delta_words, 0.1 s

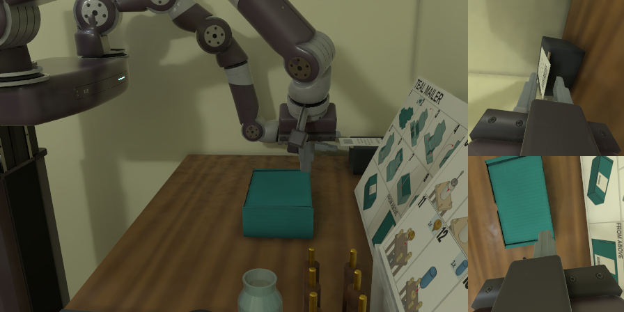R 125 274 771, 6 91 40, 99 0 -14, 0. L 262 345 1142, 98 16 -15, -16 99 3, 30. Base. Camera 1225, -1 31 95, 100 4 0

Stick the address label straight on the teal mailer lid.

R right 0 L right 13 up 1 near 2 tipaway 0 B500500500
